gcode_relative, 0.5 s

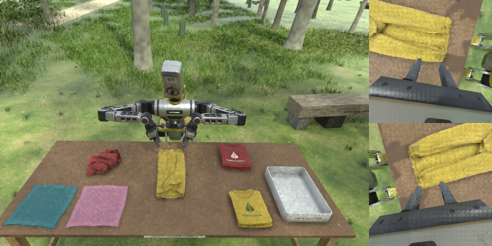R 309 -101 851, 0 34 -94, 100 0 0, 45. L 309 70 854, 0 -34 -94, -100 0 0, 45. Base. Camera 1523 35 1803, -84 2 -54, 1 100 2

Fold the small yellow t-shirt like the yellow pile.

T1 G91 G1 X-33.5 Y8.7 Z-69.1 A0.3 B-2.3 C-0.6 S45.4
T2 G91 G1 X-38.0 Y-17.5 Z-72.8 A0.2 B-2.9 C0.7 S44.8
